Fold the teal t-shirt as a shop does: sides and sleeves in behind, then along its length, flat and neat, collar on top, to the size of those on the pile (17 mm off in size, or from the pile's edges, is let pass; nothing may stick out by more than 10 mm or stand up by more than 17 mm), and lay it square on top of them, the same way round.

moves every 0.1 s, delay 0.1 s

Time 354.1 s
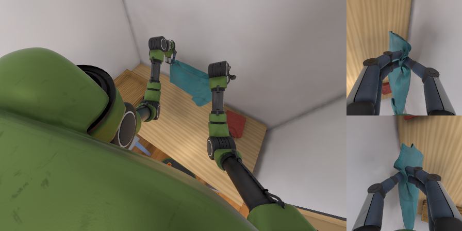C563 R573644384519594528447534422002t500492645i512510647m488512646e553633276 L502644433519594528553466578000t500504644i512487645m488488646e471640328

hold
hold
hold
R500499498
hold
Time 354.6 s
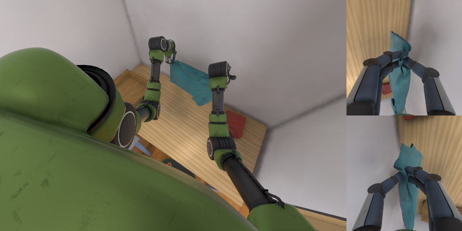C563 R573644384519594528447534422002t500492645i512510647m488512646e553633276 L502644433519594528553466578000t500504644i512487645m488488646e471640328

hold
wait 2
R500500498 L500500498
R500502498 L500501498
R500504497 L500504497
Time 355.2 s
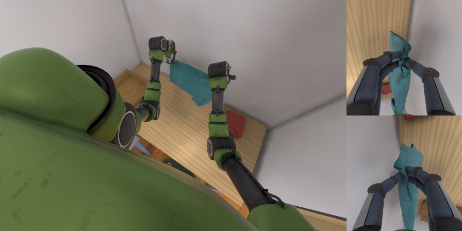C563 R573644384519594528447534422002t500492645i512510647m488512646e553633276 L502644433519594528553466578000t500504644i512487645m488488646e471640328

R500507497 L499506496
R499512495 L498511495
R498516494 L497515494
R496521492501499499500 L496521492
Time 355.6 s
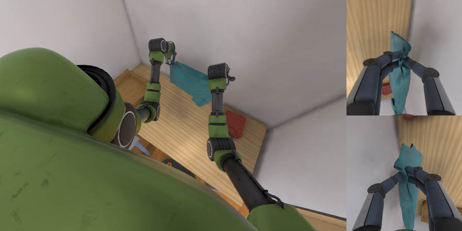C563 R572647383519594528447534422002t500492645i512510647m488512646e553635274 L502647432519594528553466578000t500504644i512487645m488488646e470641326

R494525490 L494524490
R492528486 L492527486
R490529482 L490527482
R488528479 L488527479
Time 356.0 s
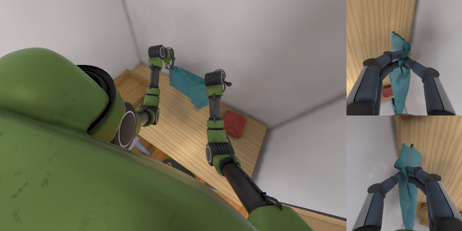C563 R571655381520594528448535422002t500492645i512510647m488512646e552638270 L500655429519594528553466578000t500504644i512487645m488488646e469644322

R486527477 L486526476
R485526476 L485526475
R485526475 L484526475
R485526474 L484526475
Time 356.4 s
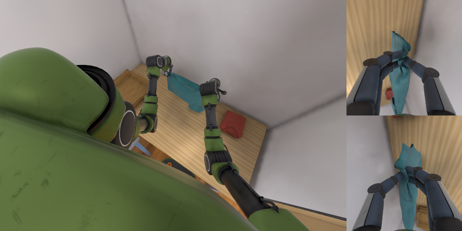C563 R566665374520594529448535422002t500492645i512510647m488512645e551644261 L495665422519594528553466578000t500504644i512487645m488488646e466649312

R485526474 L484525475
R485525474 L484525474
R484525474 L484525474
R484525474 L484524474
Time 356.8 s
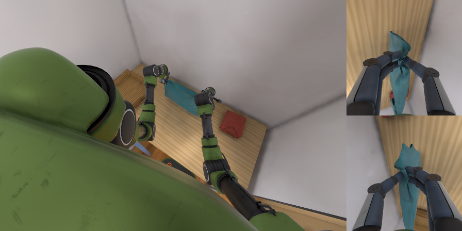C563 R560674366520594529448535422002t500492645i512510647m488512645e550649252 L489674414519594528553466578000t500504644i512487645m488488646e464653302

R484525474 L483524474
R484525474 L484524474
R484525474 L483524474
R484525474 L484524474
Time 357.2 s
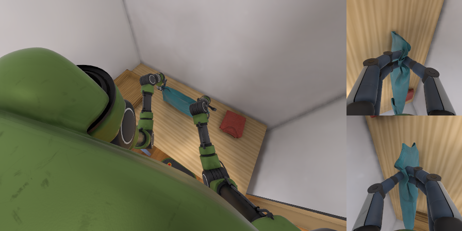C563 R555683357520594529448535422002t500492645i512510647m488512645e549652244 L483683405519594528553466578000t500504644i512487645m488488646e462656292

R484525473 L484525474
R484525473 L484525474
R484525473 L483525474
R484525474 L484524474
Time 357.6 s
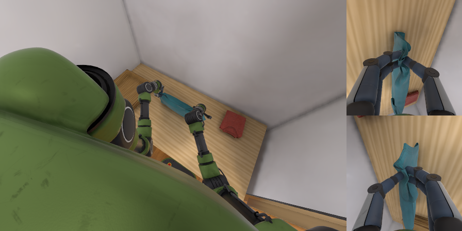C563 R549692349520594529448535422002t500492645i512510647m488512645e549655235 L478692397519594528553466578000t500504644i512487645m488488646e462657282

R484525474 L484525474
R484525474 L484525474
R484526475 L483526474501500500500
R485526475501500500500 L484525475
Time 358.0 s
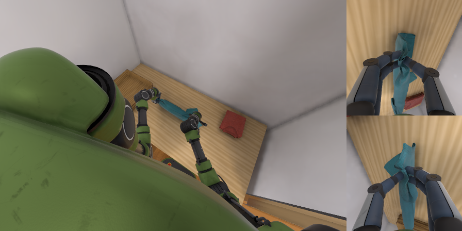C563 R543701340520594529448535422002t500492645i512510647m488512645e550656228 L472701389519594528553466578000t500504644i512487645m488488646e463657273

R485526475 L484525475501500499500
R485527474 L484526475
R484527475501500500500 L484526475501500499500
R484527475 L485526475
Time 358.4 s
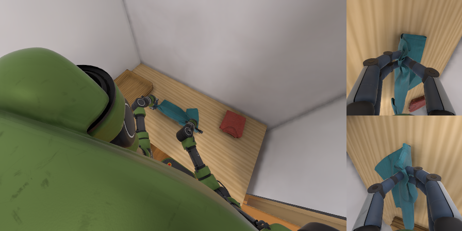C563 R538710332520593530448536422002t500492645i512510647m488512645e551657223 L466710380520594529552465578000t500504644i512487645m488488646e464657266

R484526475501500499500 L485526475
R485526475501500499500 L484526475501500500500
R485526475 L484526475
R484525475501500500500 L484525474502500499500
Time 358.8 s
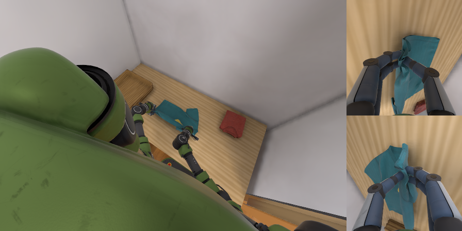C563 R532720324521593531448537423002t500492645i512510647m488512645e552657219 L461719372521593530552464577000t500504644i512487645m488488646e467656262

R484524474502500499500 L483524474502500499500
R484522474502500499500 L484522475502500499500
R485521476503500498500 L485520476502500499500
R487517479 L487517479502500499500
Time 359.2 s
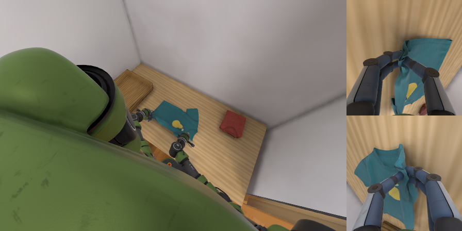C563 R526729315522592532449539424002t500492645i512510647m488512645e553657217 L455728364522592532552461576000t500504644i512487645m488488646e471655260

R489514482502500499500 L489514482502500499500
R492510486 L491510487502500499500
R494508489501500499500 L494507490
R496505493 L496504493
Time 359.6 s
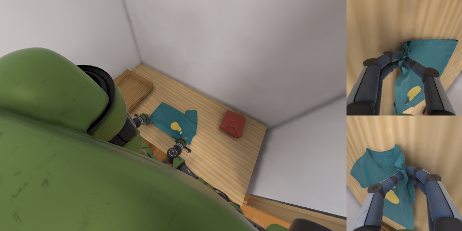C563 R522734309523591535449542425002t500492645i512510647m488512645e553657217 L451734357523591534551458575000t500504644i512487645m488488646e473655260

L497502496
R499501498 L498501497
hold
hold
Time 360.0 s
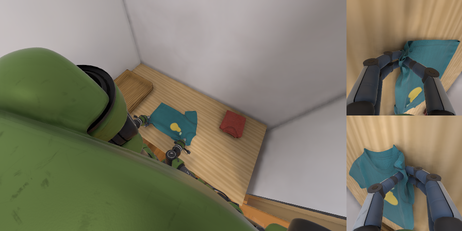C563 R521735308524590535450543425002t500492645i512510647m488512645e552657217 L449735356524591535551458575000t500504644i512487645m488488646e474655260

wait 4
R500500500
hold
hold
hold
Rt500524487i500480491m500485494 L500499499m500517493
R499500498t500513492i500489494m500492496 L499499498t500491494i500507497m500509496
R498499496500500501500t500493498i500507498m500507500 L498499496t500511500i500493500m500493499
R497499494499500501500t500479500i500519499m500517501 L497499495t500522501i500483501m500482500
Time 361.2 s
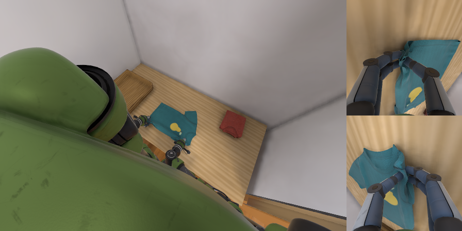C563 R521736308524591535449543425003t500491645i512510647m488512645e552657217 L449735355524591535551458575001t500505644i512487645m488488646e474655260

R497499493t500476501i500522500m500519502 L497499494499500500500t500526502i500481502m500480501
R496499493499500501500t500481501m500515501 L497499494499500501500t500521501i500487501
R496499493t500492500i500507500m500506500 L497499494t500510500m500494500
R496499493499500501500t500499500 L497499493499500501500t500503500m500499500
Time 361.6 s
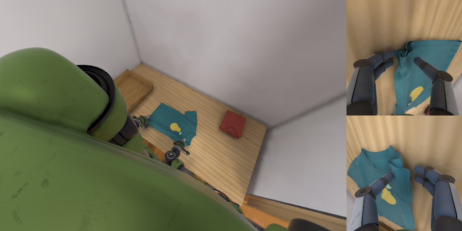C563 R519735305523591534449541424046t500467645i512531646m488530646e553657216 L448735354523591534551459575046t500532645i512469646m488469646e475655260

R496499494m500501500 L497499493
R496499494499500501500 L497499493
R495499494499500501500 L496499494499500501500
R496499493 L496499494
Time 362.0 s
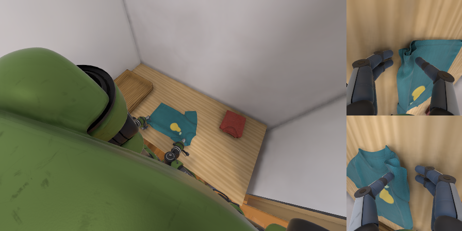C563 R518735303522592533449540424046t500468645i512531646m488531646e553657216 L447735351523592533552460576047t500532645i512469646m488469646e476655260

R496498494499500501500 L496499494499500501500
R496498494 L497499494
R497499495499500501500 L497499495499500500500
R498499496
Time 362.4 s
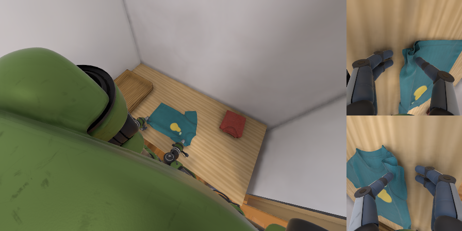C563 R516735302521592532448538424046t500468645i512531646m488531646e553657216 L445735350522592532552461576046t500532645i512469646m488469646e477655260

R499498497 L499498498499500501500
R500496499498500501500 L500496499499500501500
R501491500497500502500 L501490501497500502500
R503485502495500503500 L501484502495500503500
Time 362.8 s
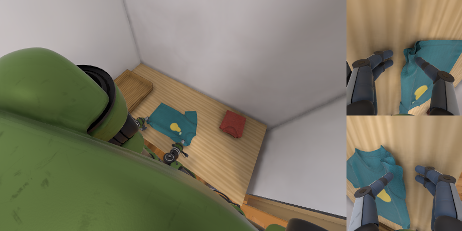C563 R516734301520593531448537423046t500468645i512531646m488531646e554657215 L445734349521593531552463577046t500532645i512469646m488469646e477655260

R505478504494500504500 L502477505493500505500
R507474507492500505500 L505474508492500505500
R511475513492500505500 L509475515492500505500
R515479520493500505500 L512480521493500505500
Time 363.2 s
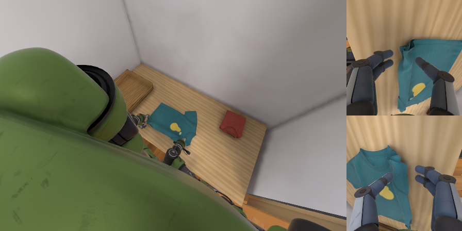C563 R518727303515596523446528420046t500468645i512531646m488531646e555657214 L446727351516596523554472579046t500532645i512469646m488469646e476654257

R518485525494500504500 L515484527494500504500
R520488528494501504500 L517487531495500504500
R521490529494500504500 L518489532495500504500
R523490529495500504500 L519490532495500504500
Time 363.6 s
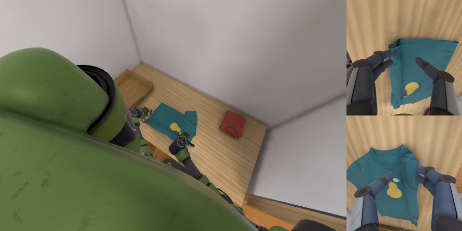C563 R524721311510598515445518419046t500468645i512531646m488531646e554657216 L451721361511598515555482581046t500532645i512469646m488469646e470655259

R523491530495500504500 L519492532494500504500
R523494529495500503500 L519493532495500504500
R522498530495500503500 L519497531495500503500
R521502529496500503500 L519501531496500502500
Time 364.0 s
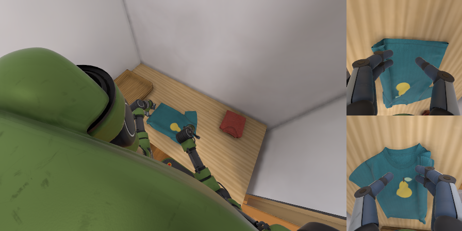C563 R531719322505600508444510418046t500468645i512531646m488531646e551657222 L457719372505600508556490582046t500532645i512469646m488469646e464657268

R521505529497500502500 L518504531497500502500
R521507528497500502500 L518506531497500502500
R521508528498500502500 L518507529497500502500
R521508527498500502500 L518508528498500502500
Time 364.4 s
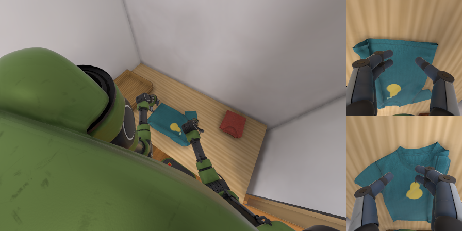C563 R539721332502600503444504417046t500468645i512531646m488531646e550655231 L464721383503600503556496583046t500532645i512469646m488469646e462657279

R518507523498500502500 L515507524498500502500
R514505518 L513505519
R509503511499500501500 L508502512
R505501506 L505501506500500500500
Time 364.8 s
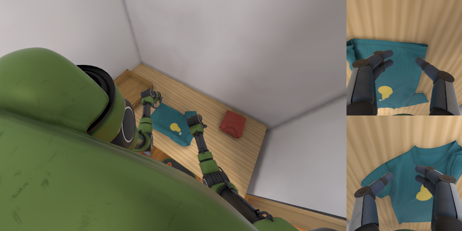C563 R544724340500600501444500417046t500468645i512531646m488531646e550653240 L469724391500600500556499583046t500532645i512469646m488469646e462656289

hold
hold
hold
R500501499 L500500499
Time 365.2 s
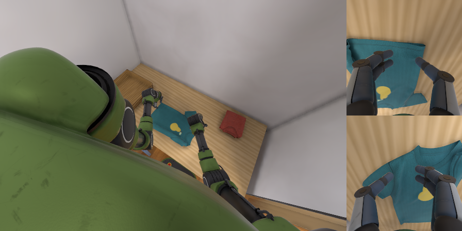C563 R545724341500600500444500417046t500468645i512531646m488531646e550653242 L470724392501600500556499583046t500532645i512469646m488469646e462656292

R500503499 L500502499
R500507498 L500507498
R500511498 L500511497
R500514497 L500513497
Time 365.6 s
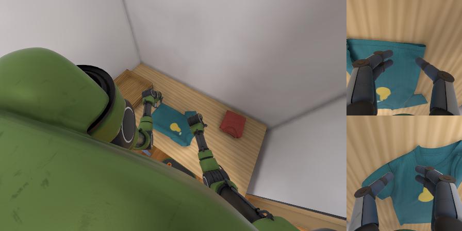C563 R545726341500600500444500417046t500468645i512531646m488531646e550653242 L470726392501600500556499583046t500532645i512469646m488469646e462656292

R500515497 L501514497
R500515497 L501514497
R500514497 L501515496
R500515497 L500515496
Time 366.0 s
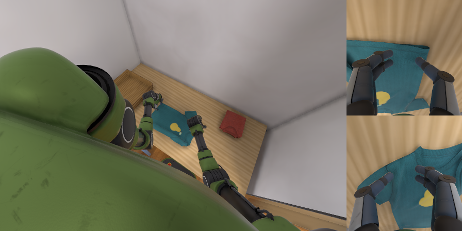C563 R545731340500600500444500417046t500468645i512531646m488531646e549652243 L470731391501600500556499583046t500532645i512469646m488469646e462656292

R500514497 L500514497
R500511498 L500511498
R500507498 L500507498500500501500
hold
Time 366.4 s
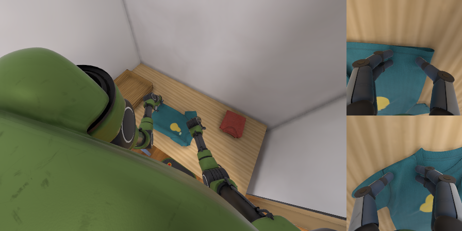C563 R545736340500600500444500417046t500468645i512531646m488531646e549652244 L470736391501600500556499583046t500532645i512469646m488469646e462655293

hold
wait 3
R500500499 L500500499
R500501499 L500501499
R500502499 L500502499
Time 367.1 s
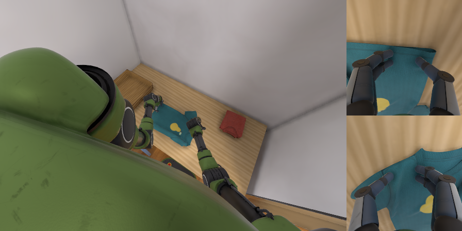C563 R545737340500600500444500417046t500468645i512531646m488531646e549652244 L470737391500600500556500583046t500532645i512469646m488469646e462655293

L501503499
L501503499
R501500499 L501504499
R501501499 L500504498
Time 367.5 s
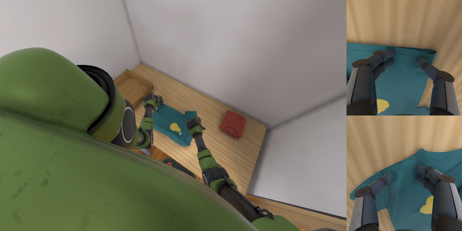C563 R545737340500600500444500417046t500468645i512531646m488531646e549652245 L470738391500600500556500583046t500532645i512469646m488469646e462655294

R501502500 L500504498
R500502500 Li500501501
hold
hold
